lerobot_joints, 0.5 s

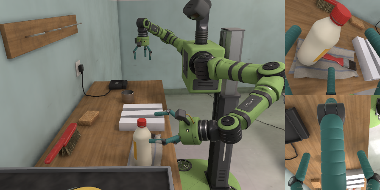R joints 112 71 -81 119 -68 112 -55, 359 -300 184, 0 0 -100, -95 -31 0, 102. L joints 78 129 -102 95 6 54 -47, 308 566 132, 92 -33 -21, 0 -53 85, 102. Torso joints 612. Camera 324 1224 519, 3 -93 -36, -100 -2 -3
{"right_j1.pos": 111.6, "right_j2.pos": 70.5, "right_j3.pos": -80.9, "right_j4.pos": 119.2, "right_j5.pos": -68.2, "right_j6.pos": 111.8, "right_j7.pos": -54.6, "right_grip.pos": 100, "left_j1.pos": 78.2, "left_j2.pos": 128.9, "left_j3.pos": -101.7, "left_j4.pos": 94.6, "left_j5.pos": 6.1, "left_j6.pos": 54.4, "left_j7.pos": -47.4, "left_grip.pos": 100, "t1.pos": 612.0}

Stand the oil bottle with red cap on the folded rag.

{"right_j1.pos": 111.6, "right_j2.pos": 70.4, "right_j3.pos": -80.9, "right_j4.pos": 119.1, "right_j5.pos": -68.2, "right_j6.pos": 111.8, "right_j7.pos": -54.6, "right_grip.pos": 100, "left_j1.pos": 73.1, "left_j2.pos": 135.1, "left_j3.pos": -93.3, "left_j4.pos": 90.8, "left_j5.pos": 5.7, "left_j6.pos": 64.4, "left_j7.pos": -41.1, "left_grip.pos": 100, "t1.pos": 612.0}
